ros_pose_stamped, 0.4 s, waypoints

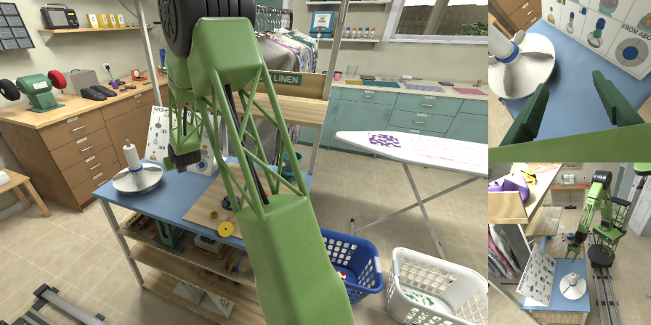R 868 219 133, 73 20 -65, 26 -97 0, 68. Base. Head -17 33. Camera 25 169 667, 80 -25 -55, -29 -96 0
pose: {position: {x: 0.8678, y: 0.2193, z: 0.1330}, orientation: {x: -0.901, y: -0.118, z: -0.415, w: 0.056}}
gripper: {position: 0.0681}
base: {forward: 0.0000, left: 0.0000, turn_left: 0.000}
head: {pan: -0.298, tilt: 0.577}

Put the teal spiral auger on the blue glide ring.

pose: {position: {x: 0.8682, y: 0.2193, z: 0.1332}, orientation: {x: -0.901, y: -0.118, z: -0.413, w: 0.056}}
base: {forward: -0.0002, left: 0.0001, turn_left: -0.200}
head: {pan: -0.304, tilt: 0.578}
